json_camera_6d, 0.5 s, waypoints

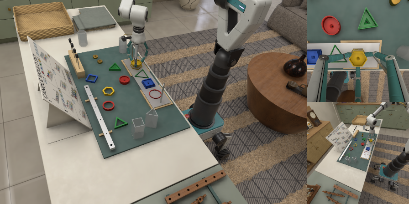R -98 -231 1344, -11 68 73, 7 -73 68, 49, tips 0 -30 199, 27 16 199, -27 16 199. Base. Camera 1664, 10 -68 -73
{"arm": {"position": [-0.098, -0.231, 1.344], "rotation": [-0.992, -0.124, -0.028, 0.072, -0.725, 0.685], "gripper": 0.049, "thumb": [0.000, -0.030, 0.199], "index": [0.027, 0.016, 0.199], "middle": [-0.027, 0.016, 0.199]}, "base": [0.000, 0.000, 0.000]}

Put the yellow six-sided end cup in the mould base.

{"arm": {"position": [-0.100, -0.222, 1.353], "rotation": [-0.991, -0.129, -0.026, 0.076, -0.721, 0.689], "gripper": 0.034, "thumb": [0.000, -0.013, 0.195], "index": [0.006, 0.003, 0.193], "middle": [-0.005, 0.003, 0.193]}, "base": [0.000, 0.000, 0.000]}
